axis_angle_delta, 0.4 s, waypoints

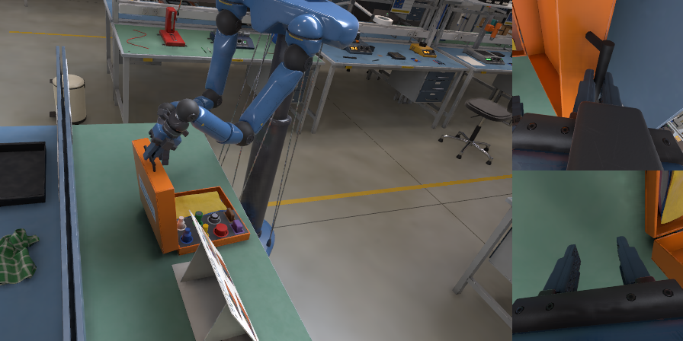R 461 -82 928, 12 18 -98, 31 93 21, 50. L 682 162 1164, 42 -29 -86, 84 -22 49, 12. Base. Camera 1311 1186 1978, -63 -54 -56, -73 66 18

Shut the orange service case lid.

right position: 0.0 0.0 0.0
left position: -0.3 0.1 0.1; gripper: 0.9
base: 0.0 0.0 0.0
